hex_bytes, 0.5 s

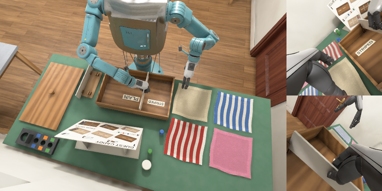R -35 963 424, 9 100 -2, 98 -9 -17, 0, tips 15 39 123, 19 54 125, 5 54 125. L 222 884 462, 0 100 0, 21 0 98, 96, tips 15 12 123, 21 -106 124, 4 -106 125. Base. Camera 1063, -4 93 37, 100 4 0

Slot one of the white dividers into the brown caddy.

80B7F289B800800800FFF800800800800800800800800800800800800800800800000800800800800800800800800800800800800
